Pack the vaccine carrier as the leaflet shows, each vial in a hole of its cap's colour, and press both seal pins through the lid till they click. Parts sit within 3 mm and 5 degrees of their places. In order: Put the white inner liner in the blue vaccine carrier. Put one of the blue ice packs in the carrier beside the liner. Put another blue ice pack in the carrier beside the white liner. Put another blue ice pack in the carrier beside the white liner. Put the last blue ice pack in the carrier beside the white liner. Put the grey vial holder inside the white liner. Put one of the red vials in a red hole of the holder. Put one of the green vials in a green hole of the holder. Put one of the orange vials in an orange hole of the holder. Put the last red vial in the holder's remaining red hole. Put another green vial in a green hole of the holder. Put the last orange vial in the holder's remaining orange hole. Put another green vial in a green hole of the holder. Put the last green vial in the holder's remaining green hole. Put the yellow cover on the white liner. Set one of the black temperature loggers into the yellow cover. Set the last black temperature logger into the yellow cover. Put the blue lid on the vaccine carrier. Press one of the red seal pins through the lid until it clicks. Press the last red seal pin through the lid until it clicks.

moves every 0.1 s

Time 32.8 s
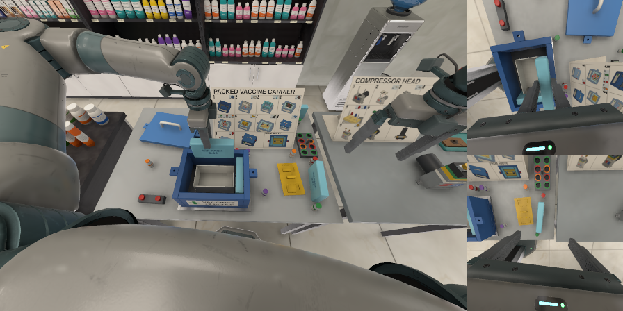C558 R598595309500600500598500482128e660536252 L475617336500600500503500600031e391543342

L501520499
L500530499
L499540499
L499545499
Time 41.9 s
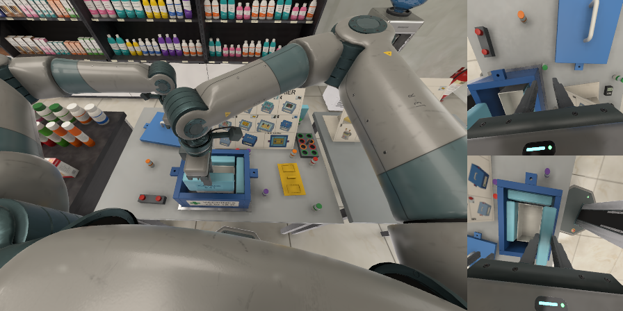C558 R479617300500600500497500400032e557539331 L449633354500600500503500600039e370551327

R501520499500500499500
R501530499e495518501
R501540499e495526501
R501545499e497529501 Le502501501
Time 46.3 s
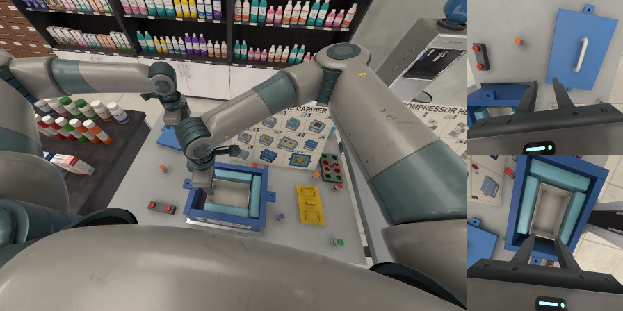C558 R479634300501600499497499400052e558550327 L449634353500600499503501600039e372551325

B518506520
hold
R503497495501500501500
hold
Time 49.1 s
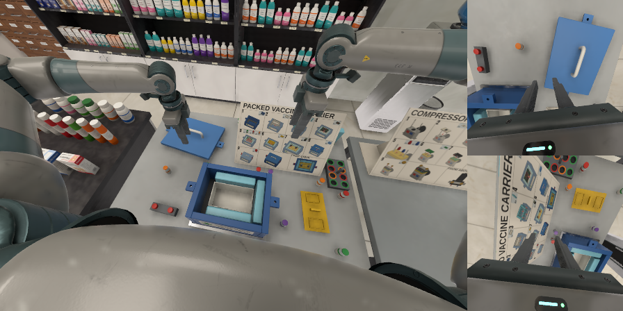C558 R557608345499600500489500401052e629535304 L449633354500600500503500600039e369551327

R578476542
R578478543500503499500
R579481543
R579484544501503499500
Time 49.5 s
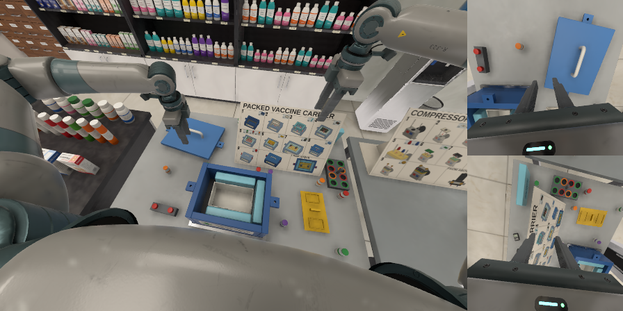C558 R581602359499600499486499401052e637534295 L449633354500600500503500600039e369551327

R580487544e506499493
R580490544501503499500
R580494544
R578501543501503499500
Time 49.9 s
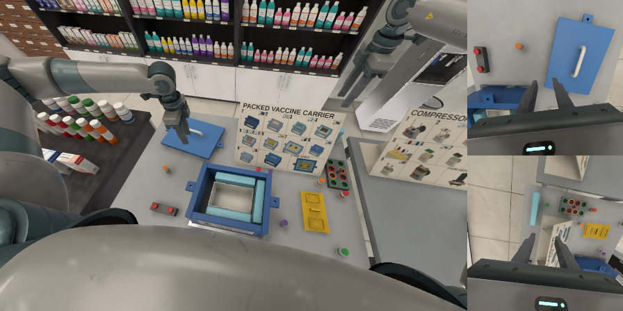C558 R605599373499600499484499401052e638534293 L449633354500600500503500600039e369551327

R568521538
R556543531
R536566520
R520579511
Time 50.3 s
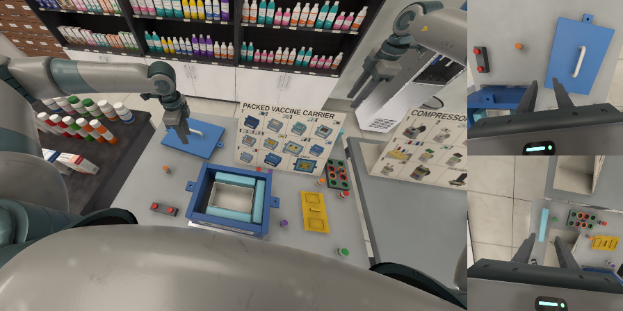C558 R622612382499600499482499402052e636540297 L449633354500600500503500600039e369551327

R507586504
R501585501e493542507
R499572499e492535508
R499555499
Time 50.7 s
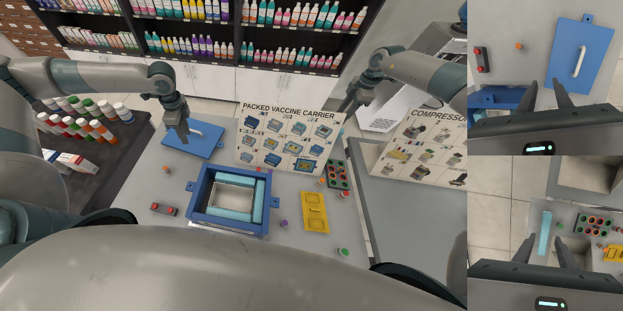C558 R623635383499600499482499402052e635553299 L449633354500600500503500600039e369551327

R499534499
hold
hold
hold
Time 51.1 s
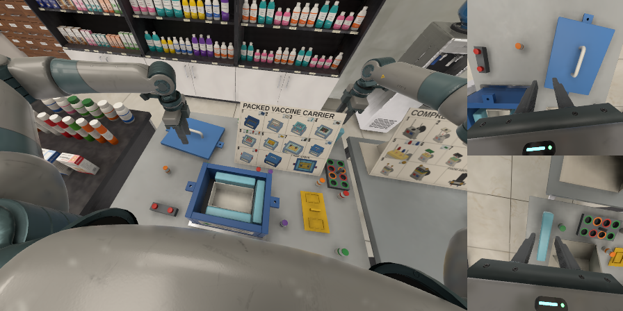C558 R623644383500600500482500402052e634557300 L449633354500600500503500600039e369551327

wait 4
R499499498
R498499498
hold
R499499499
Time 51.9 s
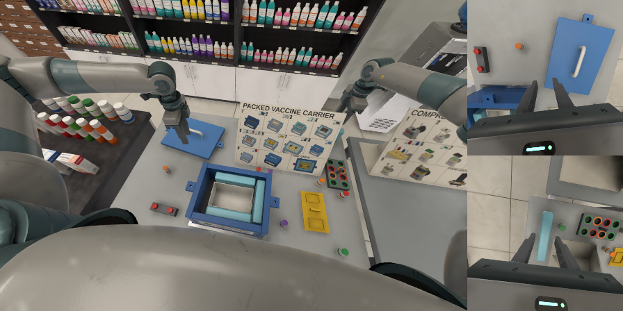C558 R623644383500600500482500402052e634557300 L449633354500600500503500600039e369551327

hold
hold
R500503499500501500500
R500508500
R500514500
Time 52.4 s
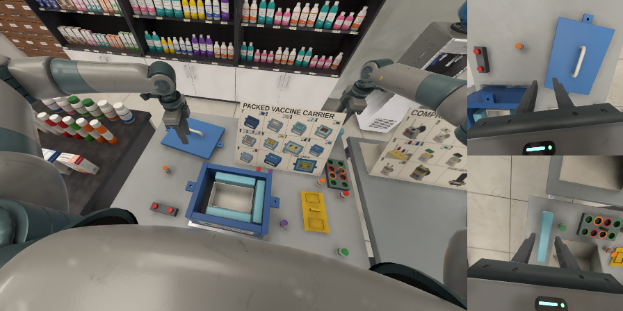C558 R623645383500600500482500402052e634558300 L449633354500600500503500600039e369551327

R500519500500501500500
R500521499
R499520499
R500514499
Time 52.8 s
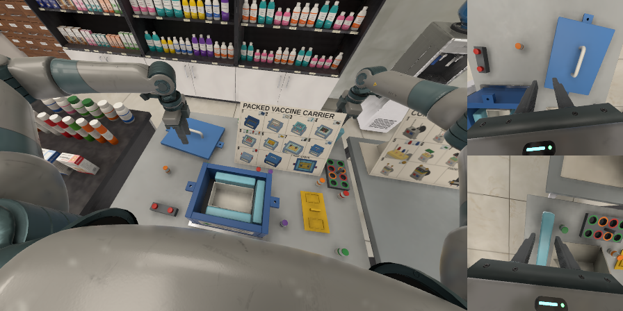C558 R623652383500600500481500402052e632561301 L449633354500600500503500600039e369551327

R500507499
hold
R499500498500500499460
R500499498500500499460
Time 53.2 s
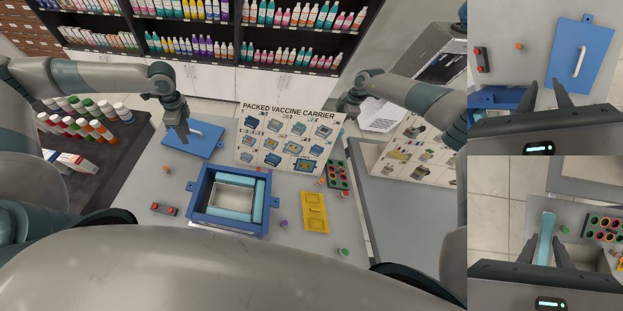C558 R623653383500600500481500402032e632562301 L449633354500600500503500600039e369551327

R500499499500500500460
R500499499500500500500
hold
hold
R499487499 L492496500
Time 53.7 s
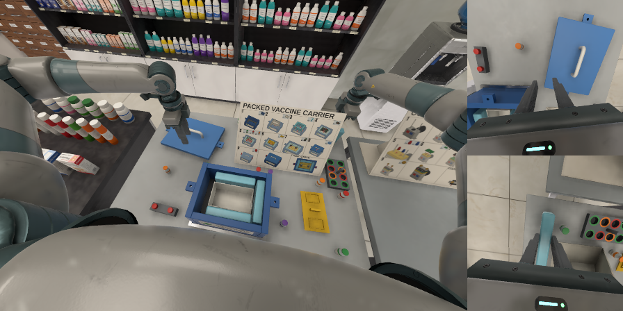C558 R623653383500600500481500402032e632562301 L449633354500600500503500600039e369551327

R499473499 L483493502
R500450499 L470489505
R500431499 L461489506
R499417498 L465496505
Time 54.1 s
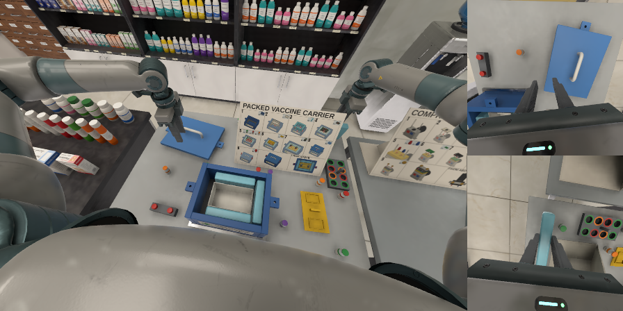C558 R623645383500600500481500402032e633556299 L443631354500600500503500600039e364550321

R499411499 L474506504
R499409499 L486509502
R500409500
R499409499e493454501
